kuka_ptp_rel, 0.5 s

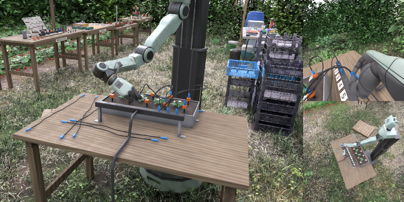R joints 6 47 43 56 -107 -46, 641 130 965, -61 35 -71, 45 89 6, 0, tips 23 42 129, 25 66 131, 8 54 76, -13 52 67. Torso joints 685. Base. Camera 1693 988 1507, -74 -55 -38, -60 80 3

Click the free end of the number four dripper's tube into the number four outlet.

PTP_REL {A1 1.33, A2 -4.01, A3 -6.15, A4 8.08, A5 5.87, A6 11.42}
GRIP(0.3)
